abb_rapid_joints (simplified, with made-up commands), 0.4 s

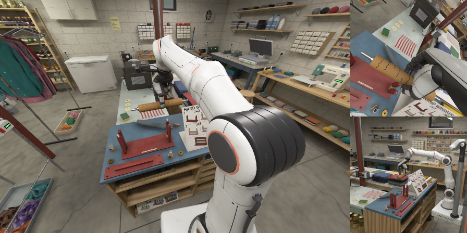R joints -12 4 82 -24 79 -19, 606 132 320, -17 -3 -98, 97 15 -18, 37, tips 21 37 177, 33 96 178, 8 96 178, -15 61 79, -31 59 72. Torso joints 457. Base. Camera 27 143 676, 77 -13 -62, -16 -99 0
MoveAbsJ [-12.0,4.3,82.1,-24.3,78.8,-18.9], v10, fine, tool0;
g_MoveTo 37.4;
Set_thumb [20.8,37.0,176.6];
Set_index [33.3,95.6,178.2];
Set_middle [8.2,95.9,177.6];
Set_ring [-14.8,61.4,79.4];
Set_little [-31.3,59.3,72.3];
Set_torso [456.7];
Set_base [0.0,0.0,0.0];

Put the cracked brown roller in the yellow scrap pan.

MoveAbsJ [-12.1,4.3,81.8,-24.4,79.1,-18.9], v300, fine, tool0;
g_MoveTo 22.7;
Set_thumb [25.2,77.6,162.5];
Set_index [30.7,73.6,171.4];
Set_middle [7.7,78.1,170.8];
Set_ring [-15.1,61.9,79.0];
Set_little [-30.4,58.9,72.5];
Set_base [25.2,-96.5,0.0];
